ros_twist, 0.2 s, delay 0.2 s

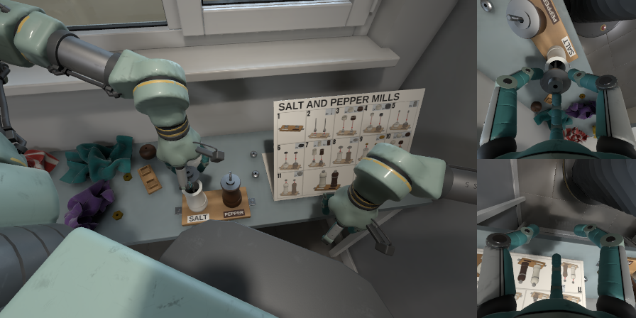R 365 -122 88, 0 0 -100, -15 99 0, 63, tips 0 -40 147, 34 20 147, -34 20 146. L 321 248 174, 0 0 -100, -89 -46 0, 46, tips 0 29 147, 27 -16 147, -28 -16 146. Base. Head 21 52. Camera 95 28 611, 57 22 -79, 37 -93 0

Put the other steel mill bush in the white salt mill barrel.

right_twist: {linear: {x: 0.000, y: 0.000, z: 0.000}, angular: {x: 0.00, y: 0.00, z: 0.00}}
right_gripper: {position: 0.063}
right_thumb: {thumb_x: 0.000, thumb_y: 0.000, thumb_z: 0.000}
right_index: {index_x: 0.000, index_y: 0.000, index_z: 0.000}
right_middle: {middle_x: 0.000, middle_y: 0.000, middle_z: 0.000}
left_twist: {linear: {x: -0.004, y: 0.002, z: -0.104}, angular: {x: 0.00, y: 0.00, z: 0.00}}
left_gripper: {position: 0.031}
left_thumb: {thumb_x: 0.000, thumb_y: 0.000, thumb_z: 0.000}
left_index: {index_x: 0.000, index_y: 0.000, index_z: 0.000}
left_middle: {middle_x: 0.000, middle_y: 0.000, middle_z: 0.000}
cmd_vel: {linear: {x: 0.000, y: 0.000}, angular: {z: 0.00}}
head: {pan: 0.00, tilt: 0.00}
